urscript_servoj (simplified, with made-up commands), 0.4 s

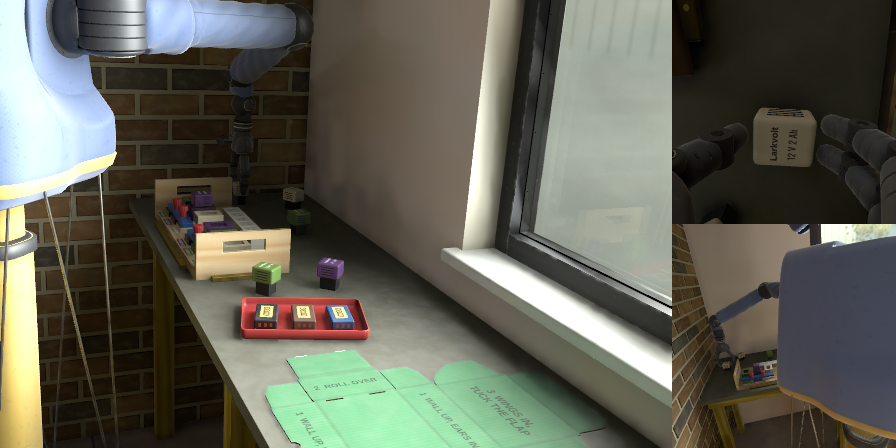R joints 92 21 -116 74 -66 8 109, 903 -131 924, 0 1 -100, 81 58 0, 65, tips 0 -45 177, 15 43 178, -15 43 178. Torso joints 844. Base. Camera -1278 -1197 1518, 91 31 -28, 33 -94 6
servoj([1.6022, 0.3620, -2.0192, 1.2852, -1.1510, 0.1479, 1.8959])
rq_move(146)
set_thumb([0.000, -0.045, 0.177])
set_index([0.015, 0.043, 0.178])
set_middle([-0.015, 0.043, 0.178])
set_torso([0.844])
set_base([0.000, 0.000, 0.0000])

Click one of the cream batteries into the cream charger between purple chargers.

rq_move(172)
set_thumb([0.000, -0.036, 0.177])
set_index([0.015, 0.035, 0.178])
set_middle([-0.015, 0.034, 0.178])
set_base([0.000, 0.000, 0.0002])
